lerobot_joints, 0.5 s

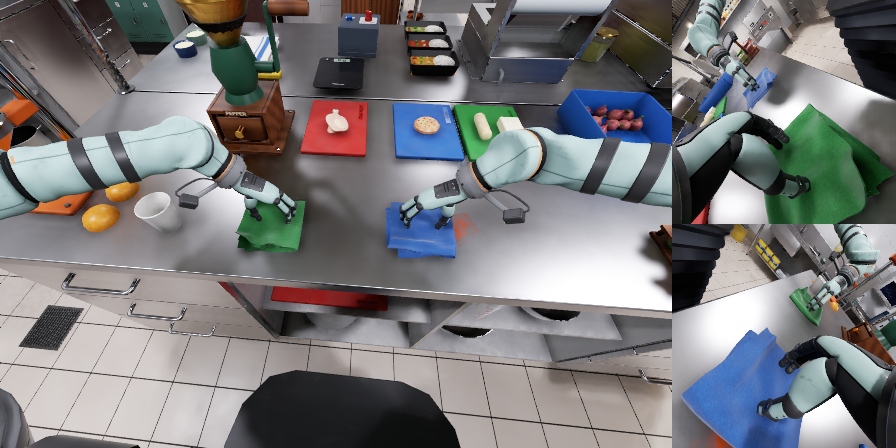R joints 85 66 -85 103 -74 51 115, 476 -134 885, 0 1 -100, 1 100 1, 50, tips 13 8 105, 17 71 106, 3 71 106. L joints 70 72 -68 106 130 -60 -35, 464 179 886, 0 -2 -100, -4 100 -2, 50, tips 13 -8 104, 18 -70 105, 3 -70 105. Torso joints 213. Base. Head 6 46. Camera 156 8 1324, 57 7 -82, 10 -100 -2
{"right_j1.pos": 85.0, "right_j2.pos": 66.4, "right_j3.pos": -85.2, "right_j4.pos": 103.2, "right_j5.pos": -74.1, "right_j6.pos": 51.0, "right_j7.pos": 115.2, "right_grip.pos": 62, "right_thumb_x.pos": 13.0, "right_thumb_y.pos": 8.3, "right_thumb_z.pos": 104.8, "right_index_x.pos": 17.3, "right_index_y.pos": 70.6, "right_index_z.pos": 105.9, "right_middle_x.pos": 3.3, "right_middle_y.pos": 70.6, "right_middle_z.pos": 105.6, "left_j1.pos": 70.3, "left_j2.pos": 72.1, "left_j3.pos": -68.4, "left_j4.pos": 106.0, "left_j5.pos": 130.2, "left_j6.pos": -60.1, "left_j7.pos": -35.0, "left_grip.pos": 61, "left_thumb_x.pos": 12.7, "left_thumb_y.pos": -8.2, "left_thumb_z.pos": 104.5, "left_index_x.pos": 17.7, "left_index_y.pos": -70.1, "left_index_z.pos": 105.5, "left_middle_x.pos": 3.5, "left_middle_y.pos": -70.5, "left_middle_z.pos": 105.4, "t1.pos": 213.3, "forward.pos": 0.0, "left.pos": 0.0, "turn_left.pos": 0.0, "pan.pos": 5.6, "tilt.pos": 45.8}

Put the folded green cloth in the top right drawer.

{"right_j1.pos": 84.1, "right_j2.pos": 65.9, "right_j3.pos": -85.5, "right_j4.pos": 102.7, "right_j5.pos": -74.3, "right_j6.pos": 50.3, "right_j7.pos": 114.9, "right_grip.pos": 62, "right_thumb_x.pos": 13.0, "right_thumb_y.pos": 8.1, "right_thumb_z.pos": 104.8, "right_index_x.pos": 17.2, "right_index_y.pos": 70.8, "right_index_z.pos": 105.9, "right_middle_x.pos": 3.3, "right_middle_y.pos": 70.3, "right_middle_z.pos": 105.5, "left_j1.pos": 69.4, "left_j2.pos": 71.4, "left_j3.pos": -68.5, "left_j4.pos": 105.4, "left_j5.pos": 129.3, "left_j6.pos": -59.4, "left_j7.pos": -35.6, "left_grip.pos": 62, "left_thumb_x.pos": 12.8, "left_thumb_y.pos": -7.8, "left_thumb_z.pos": 104.5, "left_index_x.pos": 17.7, "left_index_y.pos": -69.9, "left_index_z.pos": 105.5, "left_middle_x.pos": 3.3, "left_middle_y.pos": -71.1, "left_middle_z.pos": 105.4, "t1.pos": 213.3, "forward.pos": 0.0, "left.pos": 0.1, "turn_left.pos": 0.0, "pan.pos": 5.7, "tilt.pos": 45.8}
